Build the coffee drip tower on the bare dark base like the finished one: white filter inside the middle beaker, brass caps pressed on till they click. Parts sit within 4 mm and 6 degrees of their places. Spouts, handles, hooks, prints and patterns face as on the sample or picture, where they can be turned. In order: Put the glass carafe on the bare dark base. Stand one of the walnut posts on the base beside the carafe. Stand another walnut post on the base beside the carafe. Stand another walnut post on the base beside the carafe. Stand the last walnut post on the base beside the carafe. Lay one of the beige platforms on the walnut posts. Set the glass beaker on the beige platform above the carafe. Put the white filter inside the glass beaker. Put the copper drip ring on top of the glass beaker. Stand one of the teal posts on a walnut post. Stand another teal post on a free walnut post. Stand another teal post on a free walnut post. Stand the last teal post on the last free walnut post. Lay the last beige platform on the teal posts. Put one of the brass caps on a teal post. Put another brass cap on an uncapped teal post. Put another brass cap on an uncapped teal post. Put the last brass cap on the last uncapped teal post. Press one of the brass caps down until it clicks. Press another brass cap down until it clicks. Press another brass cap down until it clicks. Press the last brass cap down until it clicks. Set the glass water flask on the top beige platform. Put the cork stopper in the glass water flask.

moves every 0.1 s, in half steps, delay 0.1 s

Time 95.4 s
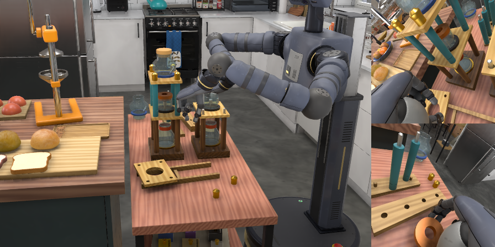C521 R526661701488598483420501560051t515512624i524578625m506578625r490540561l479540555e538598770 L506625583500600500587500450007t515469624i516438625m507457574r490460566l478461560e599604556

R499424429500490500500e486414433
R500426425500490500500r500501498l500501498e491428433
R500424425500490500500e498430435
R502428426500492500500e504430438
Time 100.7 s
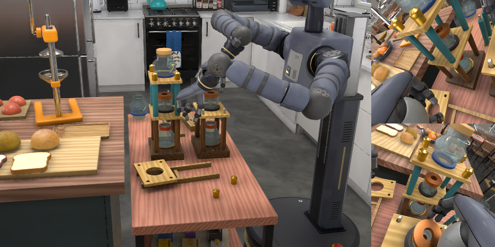C521 R525615631498598479401500512058t515508624i524581626m506582625r490543556l478542551e540565719 L506625583500600500587500450007t515469624i516438625m507457574r490460566l478461560e599604556

R500486500r500499504l501498506
hold
Rr500500502l500500503
Rl500500502
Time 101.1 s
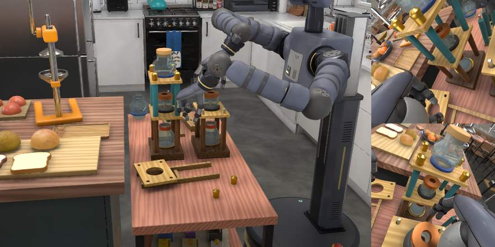C521 R525612631498598479401500512068t515505624i524588626m506588625r490541561l479540557e541563719 L506625583500600500587500450007t515469624i516438625m507457574r490460566l478461560e599604556

R500498503t500505500i500497500m500496500r500499505l500499502
R493498517501496501500t500513500i500489500m500488500
R482498534503492503500i500489500m500488500
R468500558502488506500t501500500i500498500m500497500
R459502574504484507500t501505499i499498499m500498499r500500499
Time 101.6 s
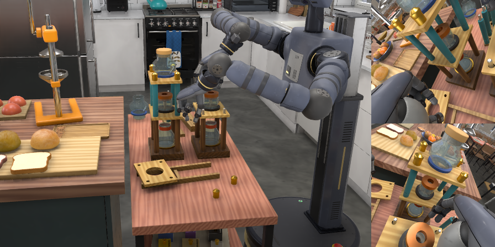C521 R524612634497598480400499509053t515513624i524581626m506581626r490540566l479539559e540563723 L506625582500600500587500450007t515469624i516438625m507457574r490460566l478461560e599604556

R452508585505482509500t500501500i500496500m500497500r499500500
R449514588506480510500t500504500i500495500
R448518586506478510500t500502500i500499500m500499500
R447522585506478510500t500510499i499496499m500495499r500500498l500501498
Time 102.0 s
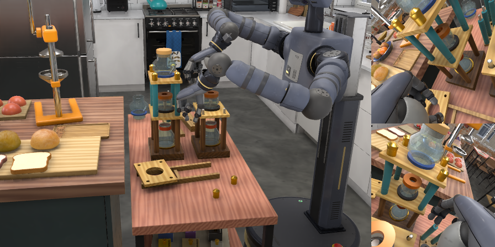C521 R513613653493598483400492495043t515517624i524575625m506575625r490540566l479539559e537565744 L506625583500600500587500450007t515469624i516438625m507457574r490460566l478461560e599604556

R445524586506480510500t500502500i500498500m500498500r501500500l501500500
R447526585504480510500t500507499i500495500m500496499r501500498l501500499
R447526585505478512500t500496501i500502501m500502501r500500501l500500501
R445528583506478510500i500502500m500502500l500500501
